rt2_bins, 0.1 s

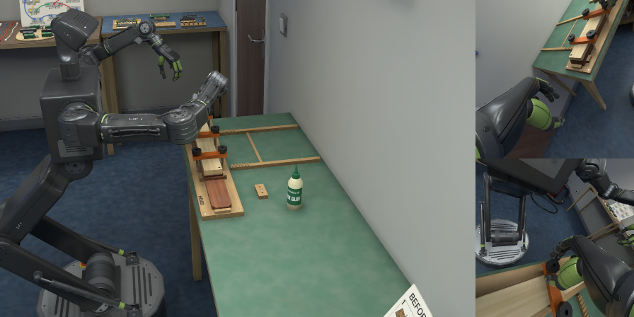R 405 -2 103, 0 0 -100, -75 66 0, 37, tips 15 21 124, 23 73 126, 7 73 125, -10 40 66, -22 39 60. L 370 437 151, 0 1 -100, -82 58 0, 37, tips 15 -21 124, 23 -73 125, 6 -73 125, -10 -40 66, -22 -39 60. Base. Camera 235 -1685 916, 17 86 -48, 98 -20 0

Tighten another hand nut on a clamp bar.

0 128 128 128 128 128 172 183 128 130 128 128 125 128 128 126 128 128 128 128 128 128 128 128 128 128 128 128 128 157 128 128 128 128 128 128 128 128 128 128 128 128 128 128 128 128 128 128
